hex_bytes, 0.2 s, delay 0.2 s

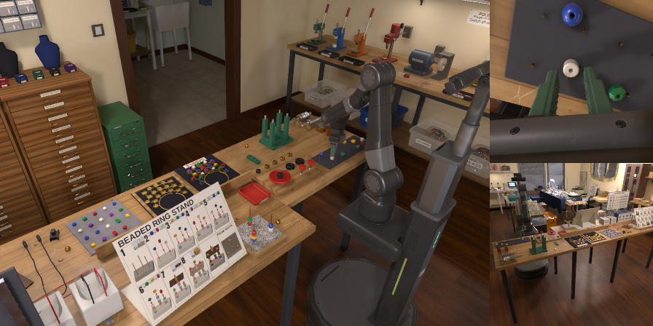R 470 1016 1598, 0 100 0, 42 0 91, 27. Base. Camera 1065, 1 56 83, 100 -1 0

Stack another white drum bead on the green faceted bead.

8037FF83B7F18097FFE04800800800
